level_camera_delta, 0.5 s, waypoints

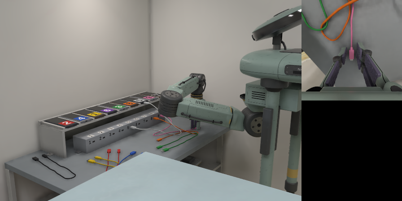R 233 548 1689, 0 100 0, -48 0 88, 25. Base. Camera 570, 0 23 97, 100 2 0

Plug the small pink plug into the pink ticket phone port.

R500500500500500500475 B499500500
